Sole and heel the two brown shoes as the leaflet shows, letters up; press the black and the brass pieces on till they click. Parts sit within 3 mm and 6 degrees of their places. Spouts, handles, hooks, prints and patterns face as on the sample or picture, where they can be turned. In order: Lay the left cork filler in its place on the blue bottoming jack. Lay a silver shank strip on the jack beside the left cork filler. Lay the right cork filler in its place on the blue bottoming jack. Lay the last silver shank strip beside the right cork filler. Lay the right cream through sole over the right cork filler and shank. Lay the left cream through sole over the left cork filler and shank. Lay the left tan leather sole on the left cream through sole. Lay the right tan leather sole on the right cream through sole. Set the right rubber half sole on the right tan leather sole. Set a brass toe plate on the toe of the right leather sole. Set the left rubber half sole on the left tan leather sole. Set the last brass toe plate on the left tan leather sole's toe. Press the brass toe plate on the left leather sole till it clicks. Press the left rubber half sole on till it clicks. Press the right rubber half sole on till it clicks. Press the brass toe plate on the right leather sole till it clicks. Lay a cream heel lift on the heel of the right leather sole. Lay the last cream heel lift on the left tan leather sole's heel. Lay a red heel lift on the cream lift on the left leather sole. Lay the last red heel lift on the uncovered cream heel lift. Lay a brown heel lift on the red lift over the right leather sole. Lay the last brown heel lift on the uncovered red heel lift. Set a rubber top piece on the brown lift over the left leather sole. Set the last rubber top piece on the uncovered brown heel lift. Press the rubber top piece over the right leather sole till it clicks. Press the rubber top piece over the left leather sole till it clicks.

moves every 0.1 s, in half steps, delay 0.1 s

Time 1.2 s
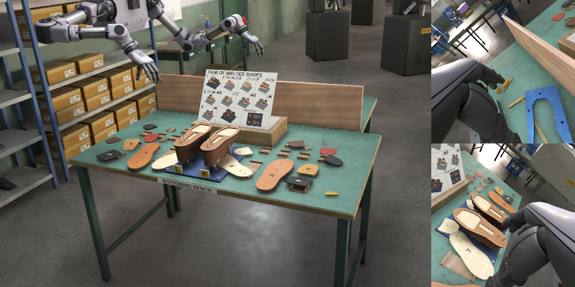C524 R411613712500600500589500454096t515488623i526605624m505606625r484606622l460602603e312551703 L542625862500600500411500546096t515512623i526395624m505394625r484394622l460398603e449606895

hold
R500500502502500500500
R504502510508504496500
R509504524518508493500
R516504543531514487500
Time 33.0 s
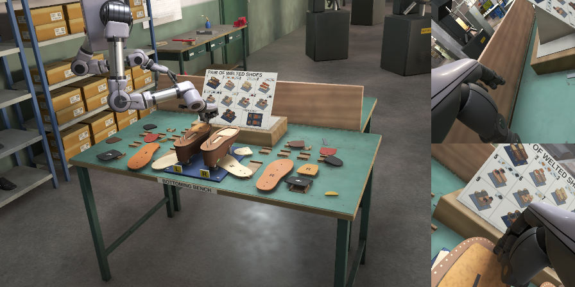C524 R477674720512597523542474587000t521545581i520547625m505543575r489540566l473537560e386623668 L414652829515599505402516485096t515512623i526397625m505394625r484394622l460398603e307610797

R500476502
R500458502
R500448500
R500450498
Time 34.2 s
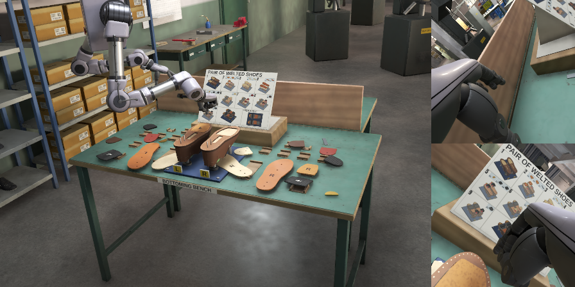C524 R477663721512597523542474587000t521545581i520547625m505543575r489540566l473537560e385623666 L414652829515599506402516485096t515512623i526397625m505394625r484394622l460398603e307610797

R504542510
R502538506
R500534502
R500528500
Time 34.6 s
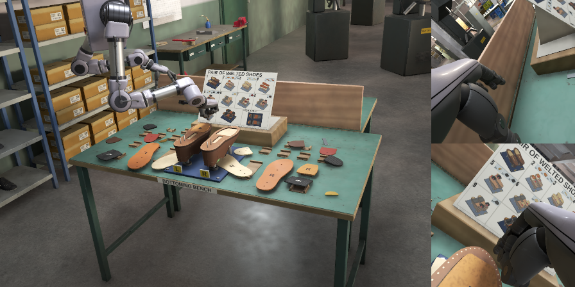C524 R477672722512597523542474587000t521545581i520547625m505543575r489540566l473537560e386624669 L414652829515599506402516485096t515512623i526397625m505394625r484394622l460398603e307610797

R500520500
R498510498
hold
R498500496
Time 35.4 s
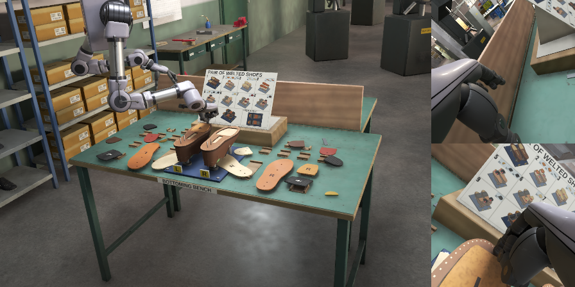C524 R477674721512597523542474587000t521545581i520547625m505543575r489540566l473537560e385624669 L414652829515599506402516485096t515512623i526397625m505394625r484394622l460398603e307610797

R496500496
R498500496
R500498496
R500488498
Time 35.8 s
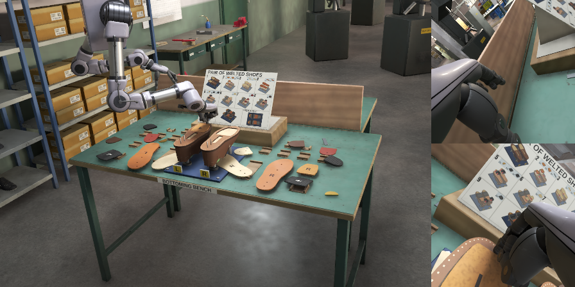C524 R476674720512597523542474587000t521545581i520547625m505543575r489540566l473537560e385623668 L414652829515599506402516485096t515512623i526397625m505394625r484394622l460398603e307610797

R500476502
R502460502
R500448500
R498450498
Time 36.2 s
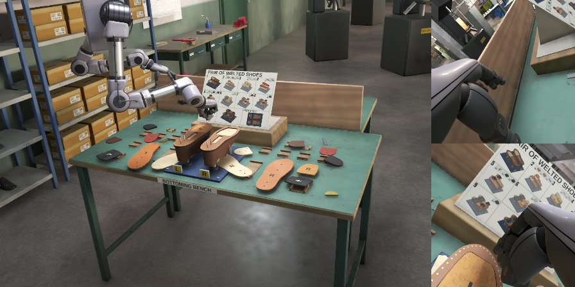C524 R476668721512597523542474587000t521545581i520547625m505543575r489540566l473537560e385623667 L414652829515599506402516485096t515512623i526397625m505394625r484394622l460398603e307610797

R498460498
R500476498
hold
hold
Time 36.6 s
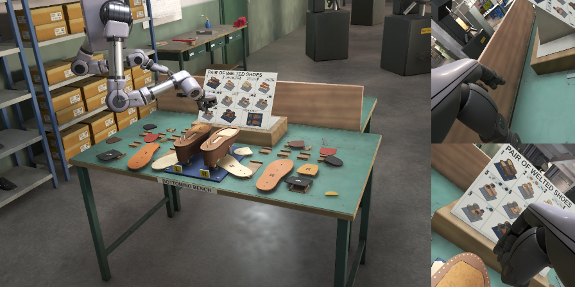C524 R476660720512597523542474587000t521545581i520547625m505543575r489540566l473537560e385623664 L414652829515599505402516485096t515512623i526397625m505394625r484394622l460398603e307610797

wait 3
Lm500507500r500502500
Lm500533494r502520501l502508504
Li500498499m500556473r504552487l508536505
Lm500552457r505562457l512560485
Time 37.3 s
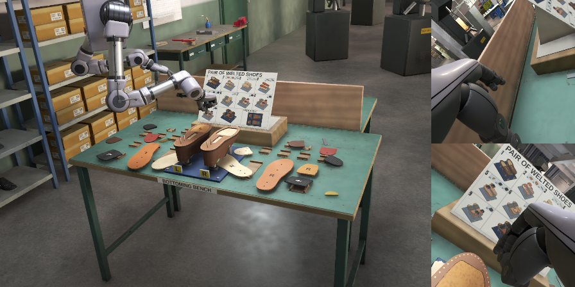C524 R476661720512597523542474587000t521545581i520547625m505543575r489540566l473537560e385622664 L414652829515599506402516485096t515512623i526397625m505405625r484399622l461399604e307610797

Lm500529460r503543447l511554458
Lr501515459l505528454
Lm500502491l501506473
Lm500500494r500500495l500499490
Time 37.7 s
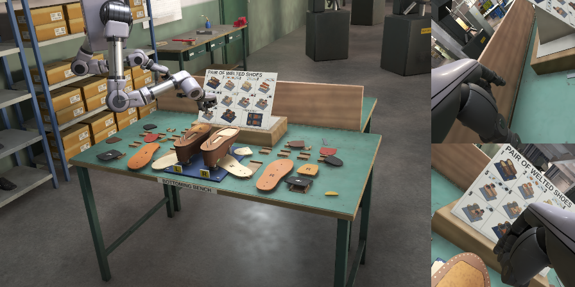C524 R476661720512597523542474587000t521545581i520547625m505543575r489540566l473537560e385622664 L414652829515599506402516485069t515512623i525399626m505456580r489460572l473464571e307610797

Lm500500496r500500498l500499496
B501493499
B504480499
B506466498
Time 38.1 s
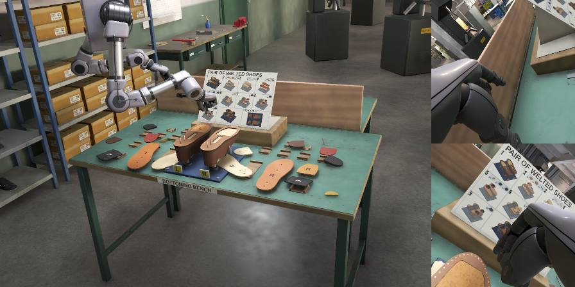C524 R476661720512597523543474587000t521545581i520547625m505543575r489540566l473537560e385622663 L415652828515599506402516485069t515512623i525399626m505457574r489460566l473463560e307610796

B508454498
B510446497
B511441497
B511440497
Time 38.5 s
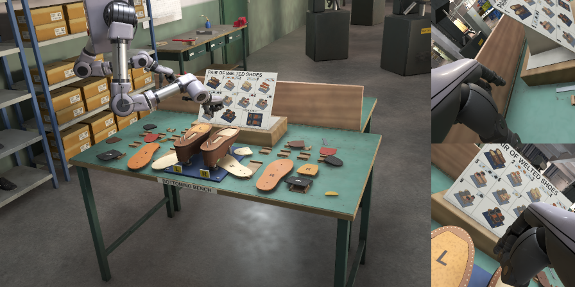C524 R485661703512597523543474586000t521545581i520547625m505543575r489540566l473537560e394622647 L424652812515599505402516486069t515512623i525399626m505457574r489460566l473462560e317609781

B511442497
B509449497
B507459497
B505470498
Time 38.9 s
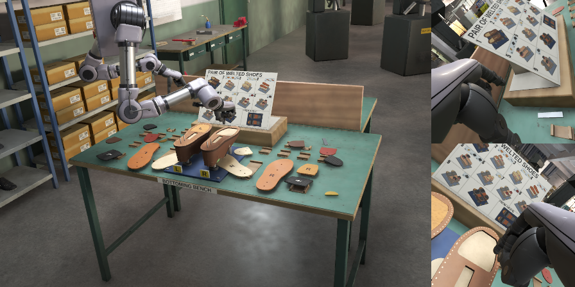C524 R498660679512597523544474586000t521545581i520547625m505543575r489540566l473537560e405622625 L438653788515599505402516487069t515512623i525399626m505457574r489460566l473462560e330610759

B503484499
hold
hold
hold
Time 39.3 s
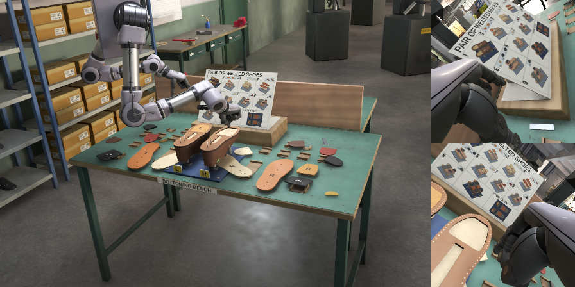C524 R502661671512597523544474586000t521545581i520547625m505543575r489540566l473537560e409622617 L442653781515599505402516487069t515512623i525399626m505457574r489460566l473462560e334610752

hold
hold
hold
R493496488498508500500 L505496512500508504500t500499501i500499500
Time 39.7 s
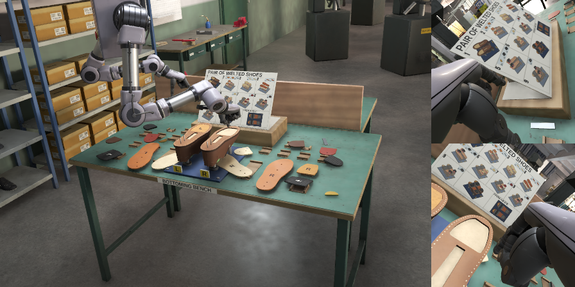C524 R501661672512597523544474586000t521545581i520547625m505543575r489540566l473537560e409622617 L442652781515599505402516487069t515512623i525399626m505457574r489460566l473462560e334610752

R485492473498518500500 L513496527498518508500t500495502i500502500
R476488461496526502500 L520504541497530512500t500492502i499506500
R472484449494532504500 L524522545495534514500t500489501i499509499
R467480434492542504500 L522556541498530510500t500489500i499510499
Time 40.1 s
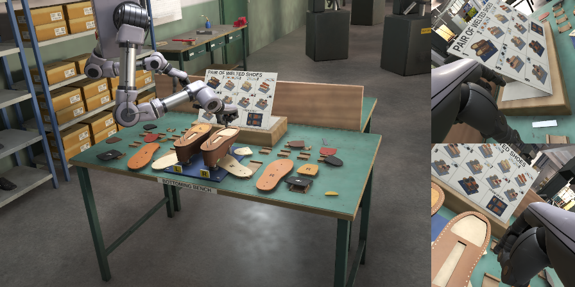C524 R498659666514597520554476581000t521545581i520547625m505543575r489540566l473537560e403621614 L444653786510599502401510500064t515508624i525403626m505457574r489460566l473462560e336607770

R463480428492546504500 L515588531498522508500i499509500
R461480430492544504500 L509608516498514506500i499510500
R469482441494538504500 L509606512500510504500t500498498i499510500
R476486455496530502500 L507598512502508504500t500495500i499511500
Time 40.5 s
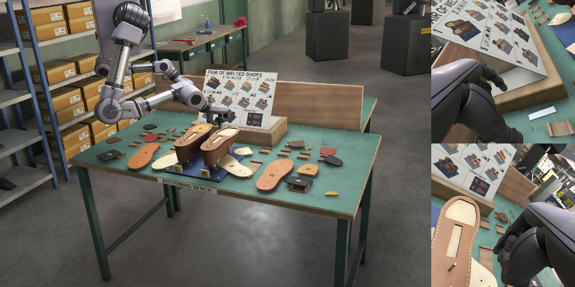C524 R491655651516598510577482561000t521545581i520547625m505543575r489540566l473537560e389614607 L448670793504600499402504517046t515497625i524415626m505457574r489460566l473462560e346610777

R483490467496522502500 L506584510502508502500t500491500i499511500
R493496484 L504564508502506502500t500489500i499511500
L502546506502504502500t500490500i499511500
R500500498 L502524502t500491500i499510500
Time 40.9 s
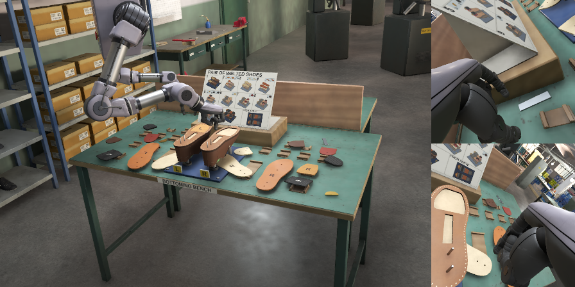C524 R487652644515599505587484548000t521545581i520547625m505543575r489540566l473537560e383610604 L449689796501600499403501523029t515487624i523430626m505457574r489460566l473462560e356617771

L500506500500500500500t500491500i500506500
L500500502t500490500i500504500
Lt500489500
Lt500498500i500505499l500500499
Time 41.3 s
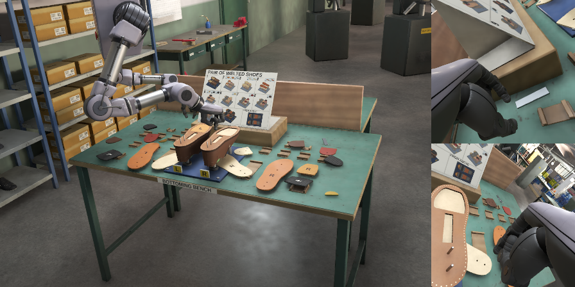C524 R487652644515599505586484548000t521545581i520547625m505543575r489540566l473537560e383609603 L449691796501600499403501524015t515478625i522438626m505457574r489460566l473462560e357617771

Lt501490497i499512496m500500498r500500498l500500498
Lt500499500i500499500m500500499r500499500l500500499
Lt507496501i501490502m500500503r500500501
Lt531484496i504461502m500498521r500502510l500500504
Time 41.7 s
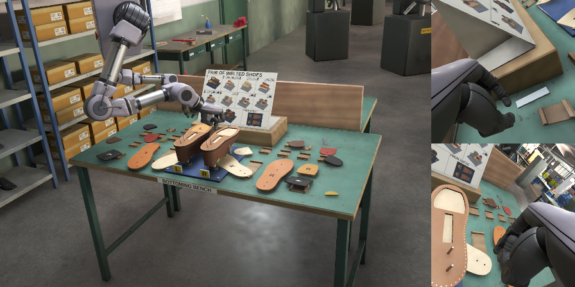C524 R487652644515599505586484548000t521545581i520547625m505543575r489540566l473537560e383609603 L449691796501600499403501523002t516469623i521446624m505457573r489460565l473462559e357617771

Lt548465482i506439491m500463549r500487539l500498521
Lt542449465i507434478m500410538r496442552l494468543
Lt514444457i505452475m500394504r491399523l486431534
Lt492458467i504468480l483420505
